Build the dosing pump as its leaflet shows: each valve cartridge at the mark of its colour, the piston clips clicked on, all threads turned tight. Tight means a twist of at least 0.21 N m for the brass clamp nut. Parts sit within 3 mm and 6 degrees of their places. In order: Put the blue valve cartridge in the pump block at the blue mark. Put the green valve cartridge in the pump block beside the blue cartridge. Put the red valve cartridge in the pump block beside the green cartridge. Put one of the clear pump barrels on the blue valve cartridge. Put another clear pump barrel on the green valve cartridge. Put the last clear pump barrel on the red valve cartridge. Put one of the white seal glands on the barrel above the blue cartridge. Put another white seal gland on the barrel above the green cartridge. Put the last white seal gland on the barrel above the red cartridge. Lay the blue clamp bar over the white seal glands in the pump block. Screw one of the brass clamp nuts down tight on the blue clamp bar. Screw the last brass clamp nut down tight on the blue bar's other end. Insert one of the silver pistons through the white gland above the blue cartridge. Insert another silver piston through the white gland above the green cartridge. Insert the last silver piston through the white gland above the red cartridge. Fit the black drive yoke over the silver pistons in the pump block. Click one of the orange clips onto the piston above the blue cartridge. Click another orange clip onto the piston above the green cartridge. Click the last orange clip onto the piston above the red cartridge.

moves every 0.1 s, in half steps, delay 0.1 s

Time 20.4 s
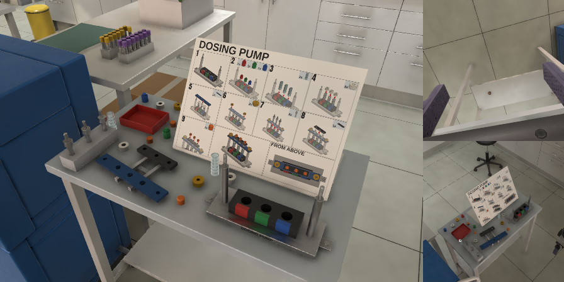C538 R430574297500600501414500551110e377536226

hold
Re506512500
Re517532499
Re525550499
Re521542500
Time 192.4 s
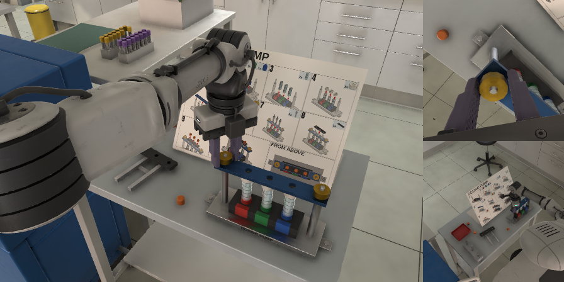C538 R504613381500600500579500561037e458549303

R501500498499384502500
R501500498500386500500e503516499
R500500500500386500500
R500500500500386500500e501510498
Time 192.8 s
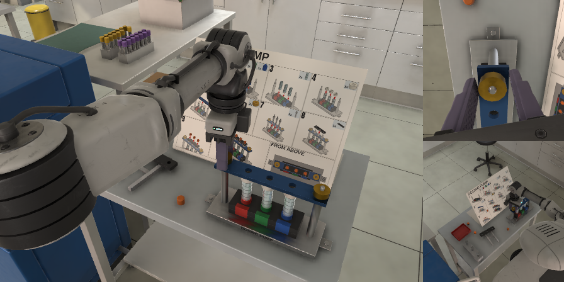C538 R504613381500600500519500598037e458552303

R500500500499386502500
R500500500499386502500e502510501
R500500500499386502500
R500500500500384500500e501510498
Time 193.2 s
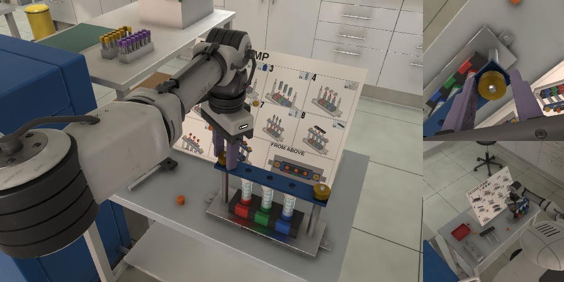C538 R504613381500600500442500581037e459555303

R500500500502386501500
R500500500500386500500e500506500
R500500500500386500500
R500500500499386502500e502508501
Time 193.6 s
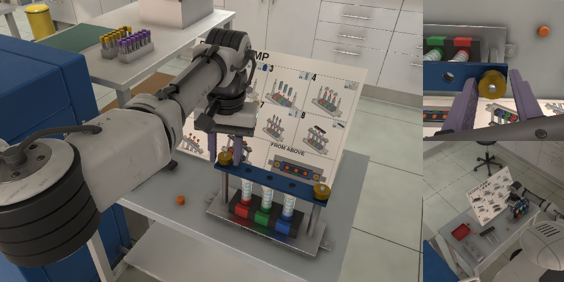C538 R504613381500600501401500514037e459557302

R500500500499386502500
R500500500500386500500e502508501
R500502500500386500500
R500500500500386500500e500502500
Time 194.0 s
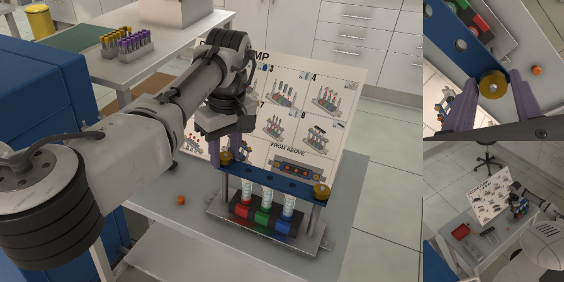C538 R504613381500600500429500430037e459560302

R500500500499384502500
R500500500499384502500
R500500500502386501500e502508501
R500500500502386501500
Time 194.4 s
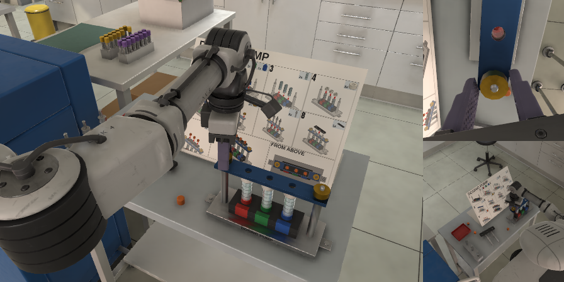C538 R504613381500600500503500400037e459561303

R500498500500392500484e500502500
R500500500500426500500
R500500500500462500500
hold
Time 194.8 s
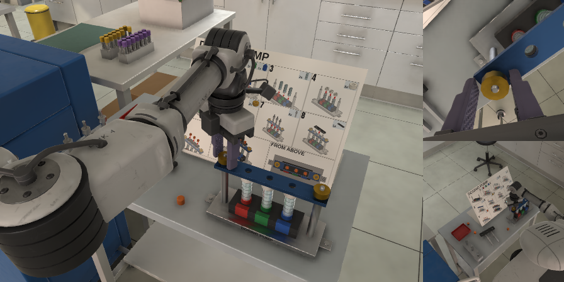C538 R504613381500600500559500419037e459562303

hold
hold
R499500502500500500493
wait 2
R499500502500546500500e500494500
R499500502500592500500
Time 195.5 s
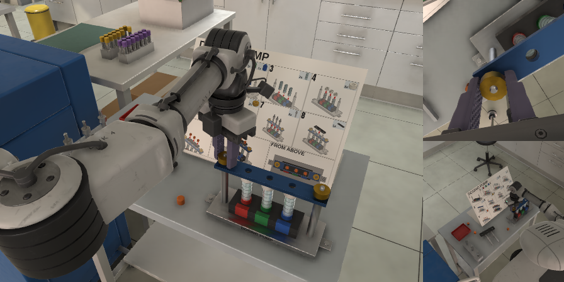C538 R504613381500600500564500423027e459562302

R499500502500614500500e500492500
R499500502500616500500
R499500502501618498500e500490500
R499500502499618497500
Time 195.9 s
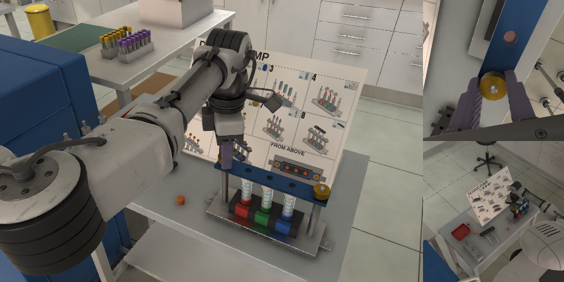C538 R505613380500600500498500400027e459561302

R499500502498616499500e499486502
R499500504500616500500
R499500504500618500500e501490503
R499500502500618500500
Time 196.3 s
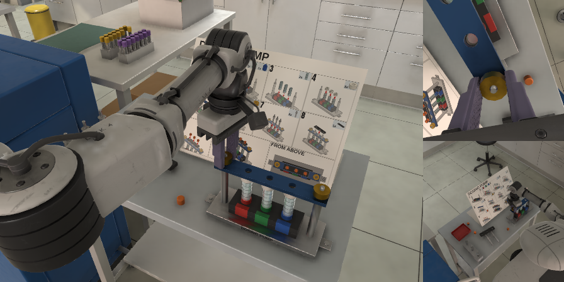C538 R504613380500600500419500441027e459559302

R499500502501618498500e500488500
R499500502499618497500
R499500504499618497500e499486502
R499500504501616498500
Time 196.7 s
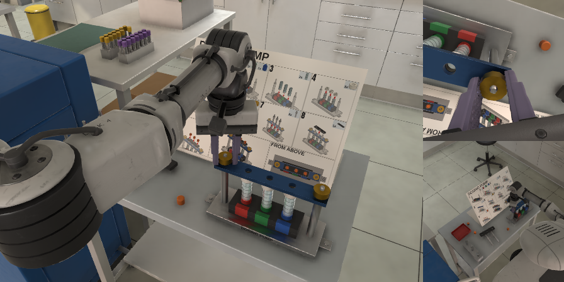C538 R504613380500600500402500519028e459557303

R499500502501616498500e497482501
R499500502501616498500
R499500502501618498500e499486502
R499498502501616498500
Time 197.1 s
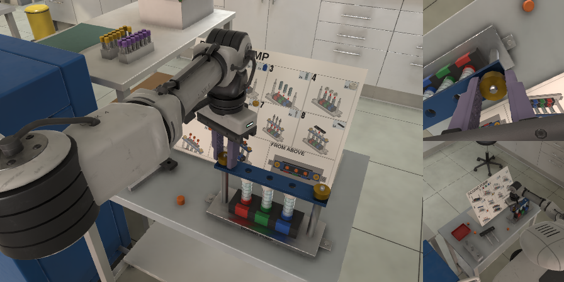C538 R504613381500600500447500585028e459554303

R499498502501616498500e499482502
R499498502499616497500
R499498502499616497500e499480504
R499498502499616497500
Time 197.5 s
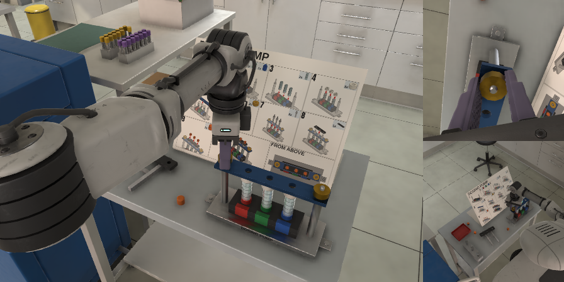C538 R504613381500600500517500599028e458552303

R499498502500616500500e497480503
R499498502500616500500
R499498502501616498500e497478503
R500498500501600498510
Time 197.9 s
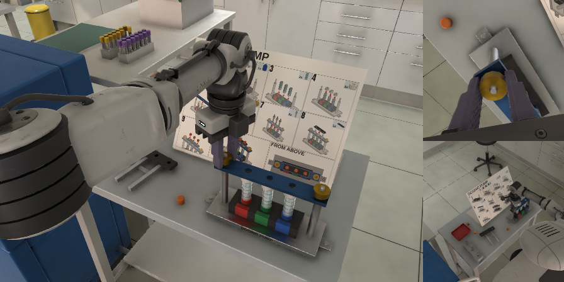C538 R504613381500600500584500555027e458549303

R500498500500524500500
R499498502500442500500e502508501
R500498500500396500500
R500500500500386500500e503516497
